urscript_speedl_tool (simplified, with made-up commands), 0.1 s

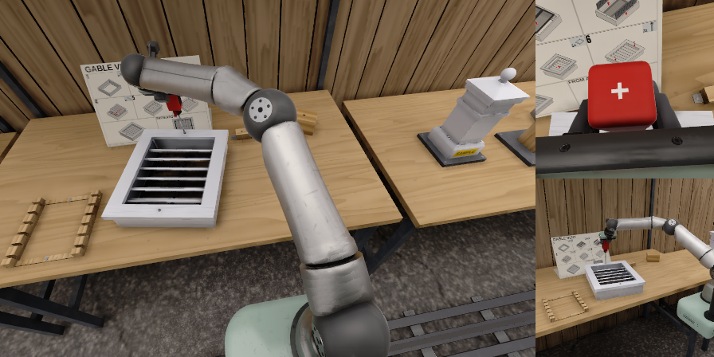R -313 452 720, -3 70 71, 100 0 5, 42. Base. Camera 696, 0 78 62, 100 0 0

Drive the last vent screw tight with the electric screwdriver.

speedl(in_tool([0.000, 0.000, 0.000, 0.00, 0.00, 0.00]), a=5)
rq_move(182)
set_base([0.000, 0.000, 0.00])
